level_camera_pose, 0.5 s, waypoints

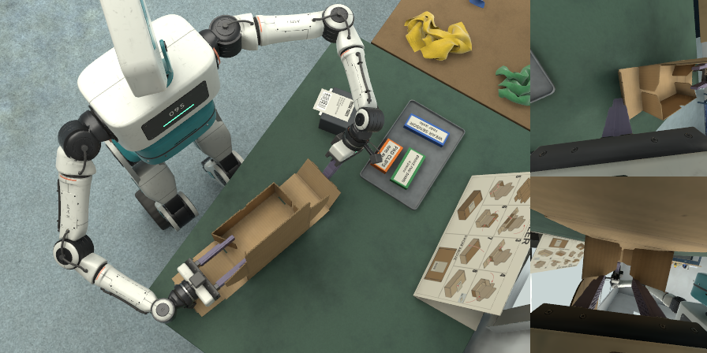R -90 1461 295, 76 4 65, -65 3 76, 62. L 157 1488 512, -40 85 -34, -64 -53 -56, 0. Base. Camera 2346, -1 94 33, 100 1 0
R477865324576504565435503576062 L539872378460585466436447444000 B500500500

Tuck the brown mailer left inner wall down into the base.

R477869324575507565434502575063 L537881376457583463438443446000
